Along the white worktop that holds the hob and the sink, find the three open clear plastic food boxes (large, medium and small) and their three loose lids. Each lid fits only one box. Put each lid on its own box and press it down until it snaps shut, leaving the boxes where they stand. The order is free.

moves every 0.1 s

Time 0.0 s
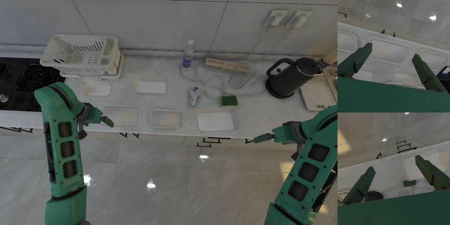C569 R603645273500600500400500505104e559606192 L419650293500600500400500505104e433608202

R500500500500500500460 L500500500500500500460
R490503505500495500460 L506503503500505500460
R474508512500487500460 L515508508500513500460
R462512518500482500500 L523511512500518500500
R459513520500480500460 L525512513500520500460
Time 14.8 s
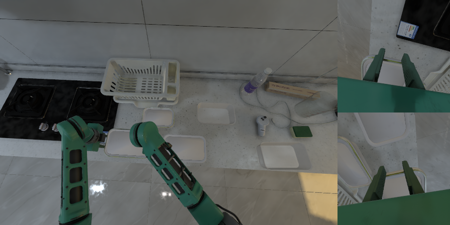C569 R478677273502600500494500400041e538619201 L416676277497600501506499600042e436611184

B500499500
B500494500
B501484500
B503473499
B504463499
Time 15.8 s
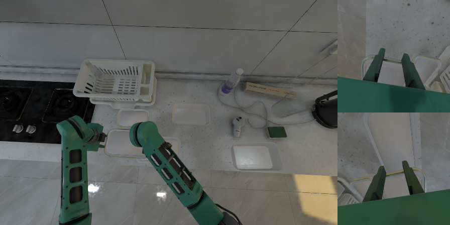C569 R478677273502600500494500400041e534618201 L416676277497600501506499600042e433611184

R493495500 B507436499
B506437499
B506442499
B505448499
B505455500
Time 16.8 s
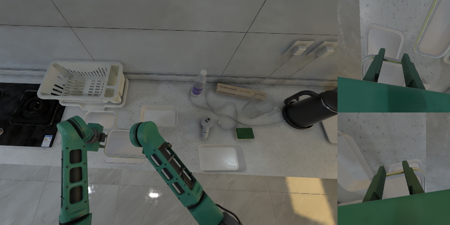C569 R478677273502600500494500400041e538618201 L416676277497600501506499600042e436611184

hold
hold
hold
hold
R507496517 L523501515
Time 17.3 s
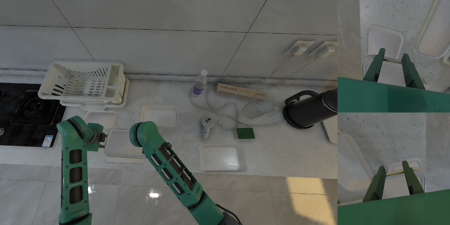C569 R478677273502600500494500400041e538618201 L416676277497600501506499600042e436611184

R521496534 L537501531
R530495546 L546500543
R530495545500499503500 L546500542
R530496544 L546500541499499496500
R530497544 L546499542
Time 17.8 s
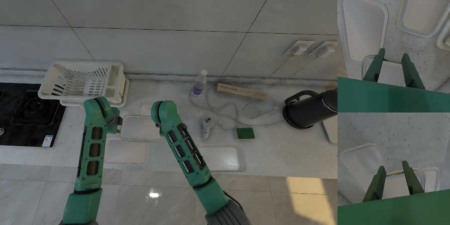C569 R495677292502600499495499400041e538616210 L432676296497600500505500600042e435613201

R529497544 L545499542
R530498544 L545501542
R530504544501500502500 L545507542
R526510540 L542512538
R514509525 L530510523
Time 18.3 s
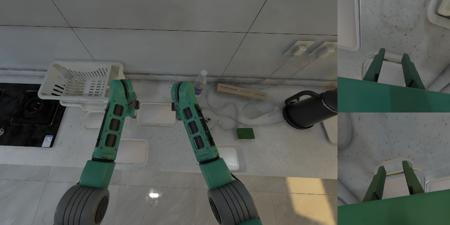C569 R514680315502600499495499400041e540612224 L451679318498600500504500600042e440610223

L517504509
hold
L508500498
R493497501
R493503500 L508505498
R492517499 L508520498
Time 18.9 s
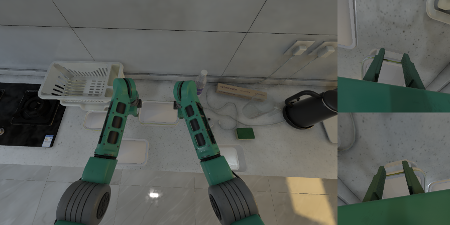C569 R515681316502600500495500400041e540612226 L452680319498600500505500600042e441610226

R492526498 L508530497
R492524499 L508527497
R492516500 L508519499
R492514500501500503500 L508515499
R492511500 L508513499
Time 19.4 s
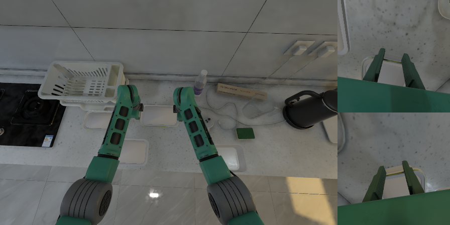C569 R515692316502600500495500400041e540614226 L452692319498600500505500600042e441613226

R492508500 L508510498
R492505499 L508507497e501499499
R492496498e499500500 L508497496e501497497
R492489498 L508491496
R492489499 L508491497500500498500
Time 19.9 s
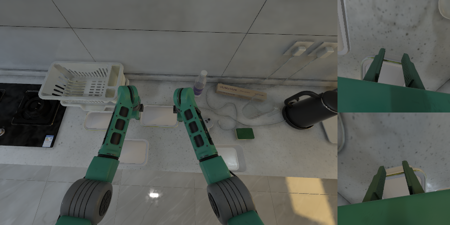C569 R515693316502600499495500400041e540614226 L452693319498600500505500600041e441613226

hold
L508498499
R492497500
hold
R492500500 L508502499
R493505500 L507506499
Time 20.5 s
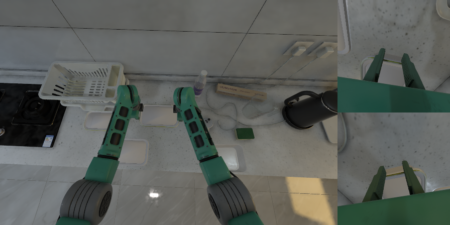C569 R515691316502600500495500400041e540614226 L452691319498600500504500600041e441613226

R498504500 L502505499
R506499500 L494500500
R507481500 L491481500
R503463498 L491462498
R490459489 L486458489
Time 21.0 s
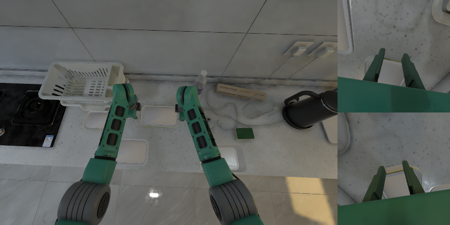C569 R516685315500600500495500400042e542614224 L450685318500600501505499600041e439612224

R478470476 L476470476
R469485464 L466486464
R464495460 L462495460
R463500460 L460500460
R464502460 L461501460
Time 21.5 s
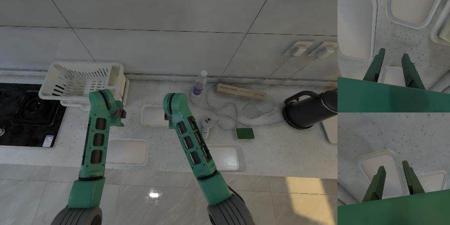C569 R502677299500600500495500400042e540618213 L434677303500600501505499600041e435614208

R464501461 L461502461
R464501461 L461502461
R463502461 L461502460
R464503461 L462503461
R465510463 L463511463
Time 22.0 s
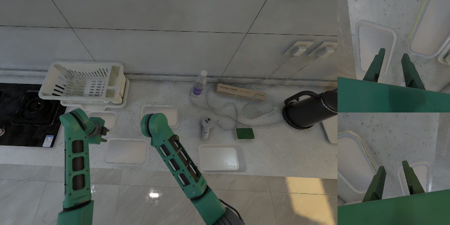C569 R485678282500600500495500400042e538621203 L416678285500600501505499600041e435614190

R468521466 L466521466
R473534472 L472534471
R480542478 L479542479
R489533487 L488533488
R496515495 L495514495
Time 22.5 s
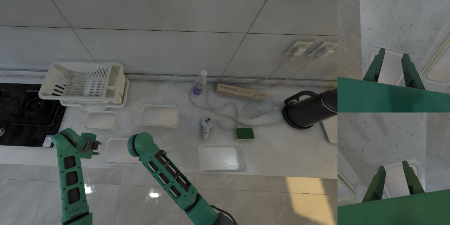C569 R472692267501600500495500400042e537624199 L402692270500600500505500600041e437617184

L499502500
R500500501
hold
R500505501e500508500 L500505500e500507500
R500519500 L500519499
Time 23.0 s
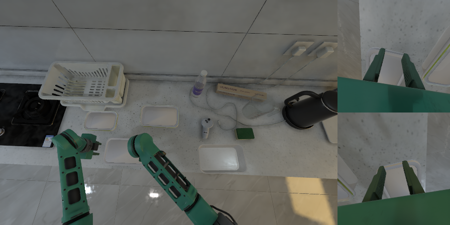C569 R471694267500600500495500400042e537624199 L401694270500600500505500600041e438617183

R501530499 L501530498
R500530499 L501530499
R498523500 L502522501
R492512500 L507512500
R490504500 L509503500
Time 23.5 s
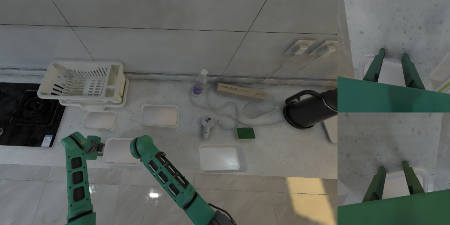C569 R471704266500600500495500400041e536626200 L402704270500600500505500600041e437620184

L508501499
hold
hold
R491478500 L508478498
R491454500 L508455498
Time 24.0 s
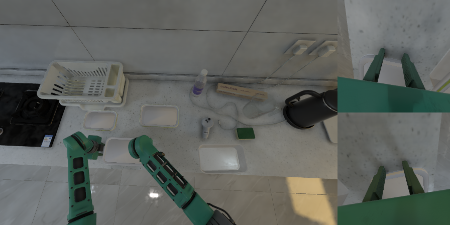C569 R471703266502600499495500400041e535625200 L403702270497600500505500600041e437619183

R494436502 L511440499
R501438501 L518445497
R517449500 L534455495499499496500e502494488
R533461499500498502500 L550467494e500502484
R546477498 L563484493499498496500e497507482
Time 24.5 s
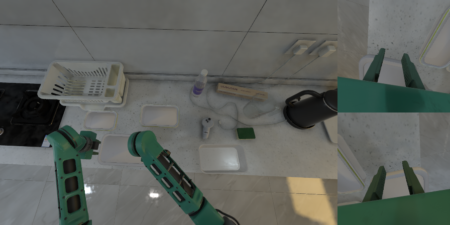C569 R479678266502600501496501400041e541623196 L411676269496600501504499600041e439616177

R551488497499498503500e516501487 L568495492e494509483
R552495497499498503500e525499475 L568500491499498495500
R552496498e523497473 L569500493
R552497497500499503500 L569500492499499496500
R552497498500498502500 L569500493499499496500
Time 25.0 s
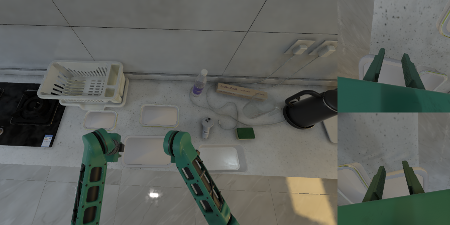C569 R509676265502600500499500400041e553623183 L440675266496600501501499600041e434618172

R553496498 L570499493499498496500
R552497497500498503500 L569499493
R551498497 L568498493499499495500
R551498498500499503500 L568497493500499495500
R552498497500499502500 L569497493500499496500
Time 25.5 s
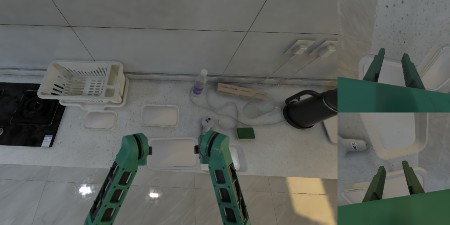C569 R539676264502600500502500400041e555621172 L471676263497600500498499600042e430620178

R552498497500499502500 L569497494500499496500
R553499497500499503500 L570497494499499496500
R553499497500499503500 L570496494499499496500
R553499497500499503500e491496504 L570496494500499496500
R552500497500499503500e493496508 L569496494500499496500
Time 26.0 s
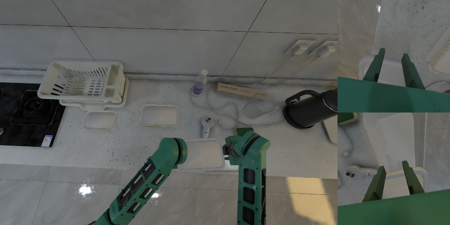C569 R569675263502600500505500400041e551620170 L501676260496600500495499600042e438623191

R551500497500499503500e496498512 L568495494500499496500
R551502497500499503500e499500516 L568496495500499496500
R551506496500499503500 L568501495
R547511496 L564505496500500496500
R527510496 L544503497
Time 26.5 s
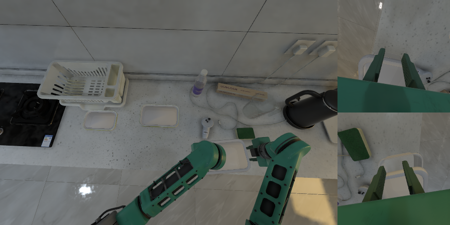C569 R598677262502600500508500400041e551620179 L530679257497600500492499600042e455621202

L523498499
R492504498
hold
hold
R489518492500504503500 L506508503500504497500
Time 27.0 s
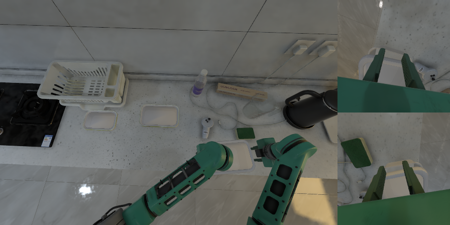C569 R602678261503600500507500400041e552620180 L534679256497600500492499600042e457621203

R488534487500508503500 L504520505500508497500
R487536487 L504522503
R490524494500503504500 L507514502500503496500
R492517499 L509510502
R491517499 L508510501
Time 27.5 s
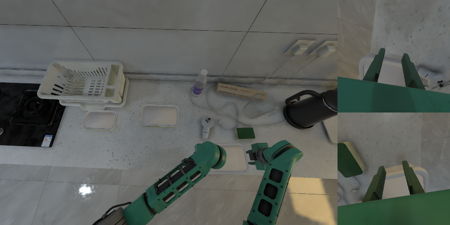C569 R601689258503600500501500400041e550623177 L533689257497600500499500600042e457623203

R491513498 L508506500
R490511497 L507504500
R490502496 L507496499
R490494496 L507489499
R490493497 L507487500
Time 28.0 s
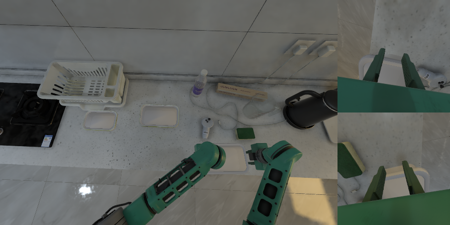C569 R601690258502600500501500400041e550623177 L533689257498600500499500600041e457623203

hold
hold
hold
hold
R503501501500499503500 L520494500500499497500
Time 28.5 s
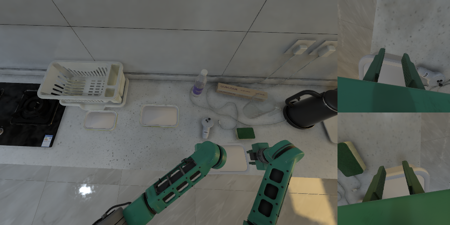C569 R601688258503600500500500400041e550623177 L533688257498600500499500600041e457623203

R514501503500498503500 L531494500500498497500
R522501505500498503500 L539494500500498497500
R519501505500498503500 L536494500500498497500
R508502502 L526494500
R499502500
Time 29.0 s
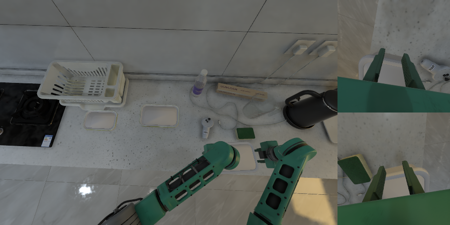C569 R612688260503600500504500400041e554623184 L544688257497600500496500600041e466620207

R492503499500500504500
L508495500
hold
hold
R491507498 L508499501
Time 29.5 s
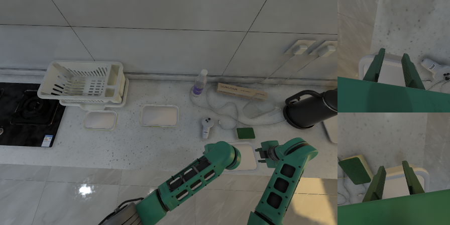C569 R612688260503600500504500400041e555623184 L544688257497600500496500600041e466620207

R493511499 L507503501
R499509499 L500501500500500497500
R506500500500500503540 L494494500500500497540
R508480499500500501540 L492477500500500498540
R506462497500500500540 L493463497500500499540
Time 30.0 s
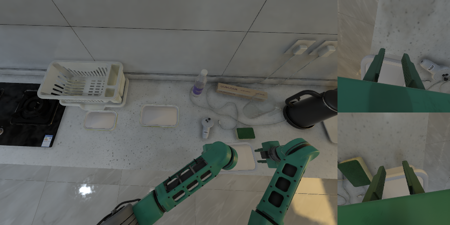C569 R614688260500600500504500400042e556623185 L542686257499600500496500600041e463621206

R506456490500500500540 L494455491500500499540
R508463484500500501540 L491463483500500500540
R505478486500500501540 L492478486500500501540
R502491494499500500540 L497491493500500501540
R501499500499500500535 L500498499500500500534
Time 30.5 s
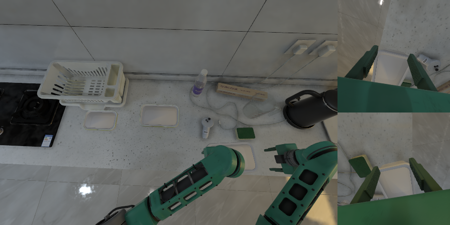C569 R617673255500600500504500400078e555620184 L540671252500600500496500600079e459620203

L500500500
R500500500
hold
hold
hold
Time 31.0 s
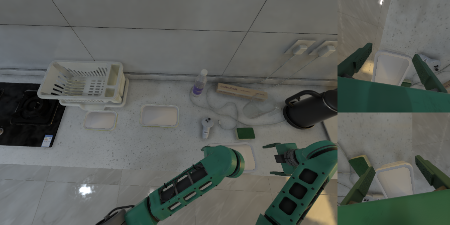C569 R617673255500600500504500400104e555620184 L540671252500600500496500600104e459620203

hold
hold
hold
hold
hold
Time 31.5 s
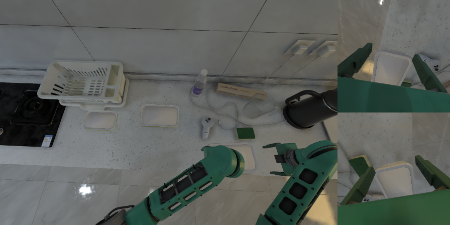C569 R617673255500600500504500400104e555620184 L540671252500600500496500600104e459620203

done
